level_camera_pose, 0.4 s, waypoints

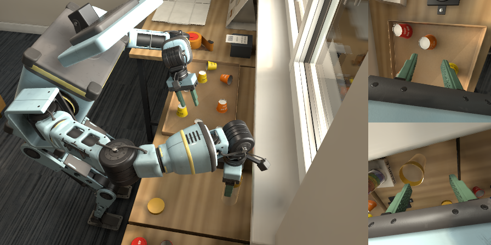R 138 829 528, 0 100 1, -17 1 -99, 78. L 21 878 927, 30 93 -23, -89 36 28, 49. Base. Camera 1002, 0 73 68, 100 0 0
R535707382500600501483501401078 L505719482530593477411536528049 B500500500

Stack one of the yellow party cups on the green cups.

L498726496501600500401501515049
